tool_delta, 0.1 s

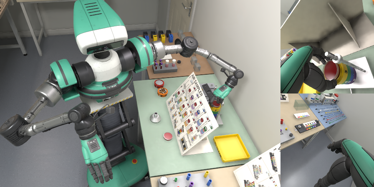R -127 780 388, 0 100 0, 50 0 -87, 96, tips 15 -12 123, 21 106 124, 4 106 125, -13 107 122, -28 104 102. L 491 1053 934, 5 99 -12, 91 0 42, 51, tips 16 -12 125, 24 -79 126, 7 -78 125, -10 -43 56, -22 -42 51. Base. Camera 1188, 1 72 69, 100 -2 0

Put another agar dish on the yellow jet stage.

R500500500 L498500483500500500503t500502500i500498500m500498500r500501500l500500500 B500500500
